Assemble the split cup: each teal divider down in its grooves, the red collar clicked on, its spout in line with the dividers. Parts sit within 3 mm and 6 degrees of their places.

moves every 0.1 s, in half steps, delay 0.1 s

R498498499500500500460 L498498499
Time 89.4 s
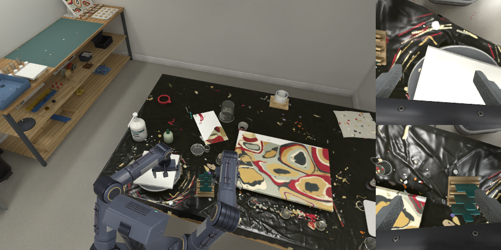C548 R550807418500600500400500494110e537735342 L471812431500600500400500494110e419741373

R491500506500496500460 L489498496
R482502522500490500460 L472500488
R473504537500472500500 L450500479
R468506546500452500460 L430498472
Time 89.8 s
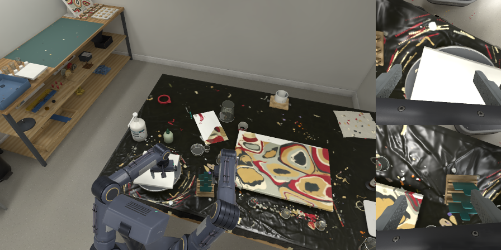C548 R548807421500600500401500488090e537735344 L467812429500600500400500494110e417741372

R464506548501438498460 L410498467
R463508550503434499460 L396498460
R464510551502434501461 L389498456
R466512549500434500500 L386498457
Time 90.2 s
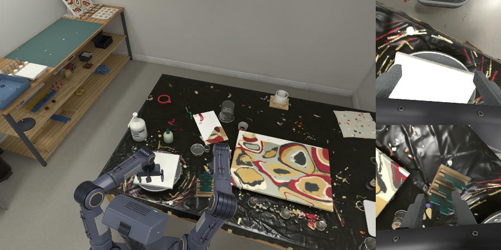C548 R541809432500600500415500447033e536736354 L448812423500600500400500494110e404736363

R466516549500432500500 L383500457
R466518549501430498500 L384500456
R468524546502432501500 L387500455
R469530544502432501500 L383498455
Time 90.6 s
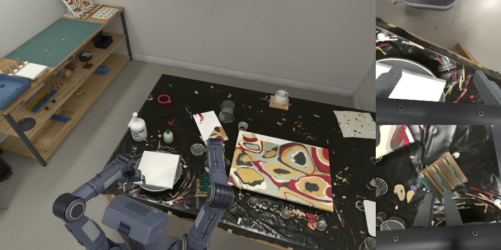C548 R534813443500600500451500413016e534739364 L424812414500600500400500494110e389734349

R474538538500438500500 L386498457
R477548535501442498500 L384498456
R484550523501460498500 L394500459
R491542511502480501500 L403500463500500500500
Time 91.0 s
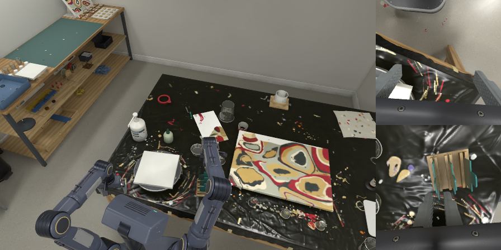C548 R529822451501600500492500400016e534742374 L400812405500600500400500494110e380734333

R498526503 L424500468
L442498476
R499502497 L466498487
L485498493
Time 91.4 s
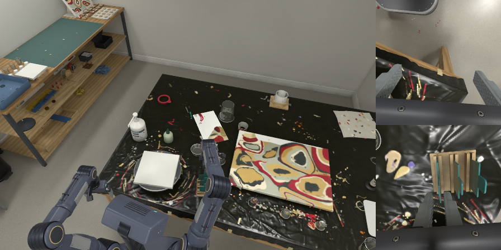C548 R528827452500600500497500400016e534744377 L385812399501600500400501494110e377736324

R501498498
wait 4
R499498497
hold
hold
R499500497
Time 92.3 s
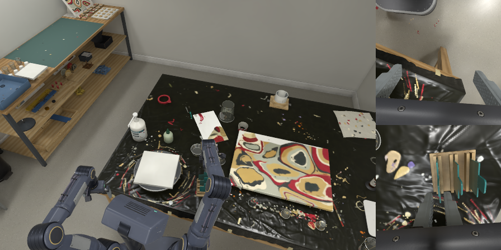C548 R528827452500600500497500400016e534744377 L385812399500600500400500494110e377736323

R500510496
R500524496
R500540496
R501546498 L501498498
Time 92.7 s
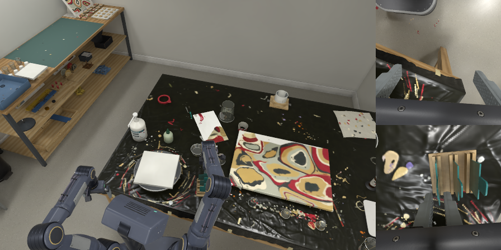C548 R528830451500600500497500400016e534744378 L385812399500600500400500494110e377736323

R501542498
R501530498
hold
R501504498
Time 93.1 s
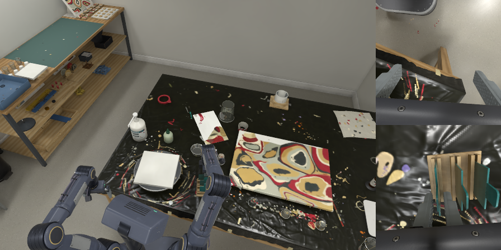C548 R528839451500600500497500400016e534746380 L385812399500600500400500494110e377736323

hold
hold
R499498497500500500484
hold
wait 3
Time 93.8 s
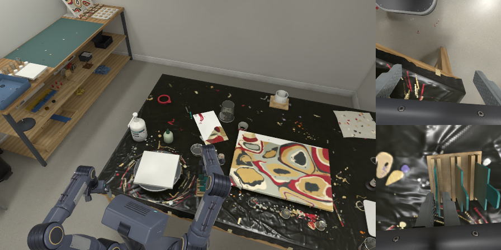C548 R528839451500600500497500400004e534746381 L385812399500600500400500494110e377736323

hold
R501486498
R501466498
R498438499
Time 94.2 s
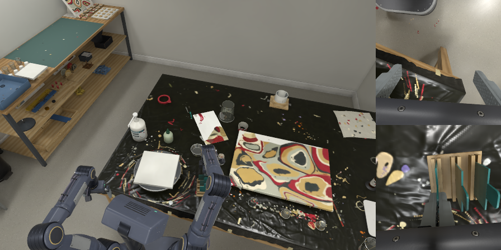C548 R528838451500600500497500400002e534746380 L385812399500600500400500494110e377736323

R499416497
R501394491
R503382483
R506384464500498500500
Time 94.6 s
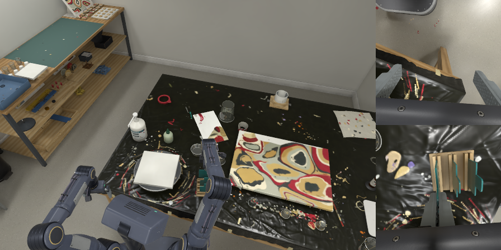C548 R528822451500600500497500400002e534743375 L385812399500600500400500494110e377736323

R511404436500496500500
R515434409500492500500
R520468390498490499500
R520492386498490499500
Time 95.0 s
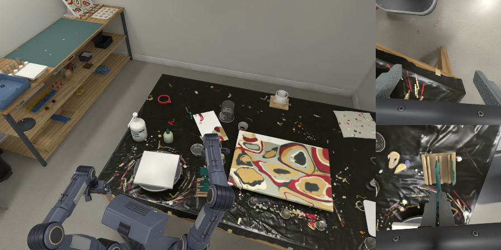C548 R530802439500600501500501400002e535737360 L385812399500600500400500494110e377736323

R517500398498492499500
R514502419
R511500443499498502500
R507500465
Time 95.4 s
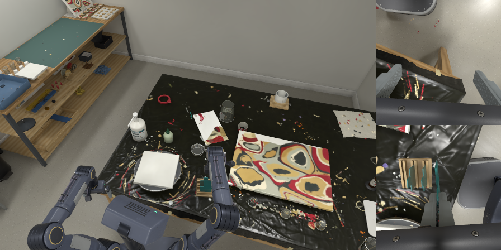C548 R534801418501600500506500400002e537735340 L385812399500600500400500494110e377736323

hold
hold
hold
hold
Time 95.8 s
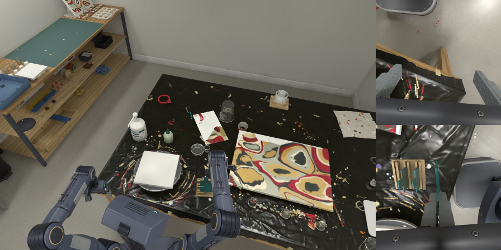C548 R535801414500600500506500400002e537735336 L385812399500600500400500494110e377736323

B500500499
B499496491
B498489475
B496482458
